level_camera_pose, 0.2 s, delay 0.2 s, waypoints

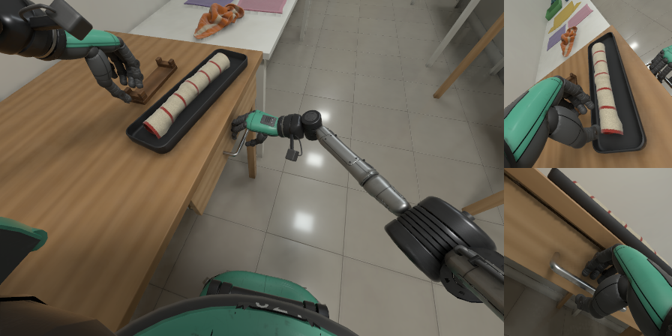R -46 490 425, -54 82 18, -78 -57 26, 33, tips 15 24 124, 21 70 126, 4 74 126, -13 70 122, -27 72 109. L -252 248 354, 2 100 8, -20 8 -98, 26, tips 15 -26 124, 21 -68 125, 4 -67 125, -13 -68 122, -28 -70 109. Base. Head 11 49. Camera 1259, -3 84 54, 100 3 0
R489623356446582518422443526033t500500500i500500500m500500500r500500500l500500500 L437562338502600508480508402026t500500500i500500500m500500500r500500500l500500500 B500500500 E500500

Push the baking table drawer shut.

R489621356446582517422443525037m500506501 L437562338502600508480508402027t500501500i500499500m500501500r500500501 E498500
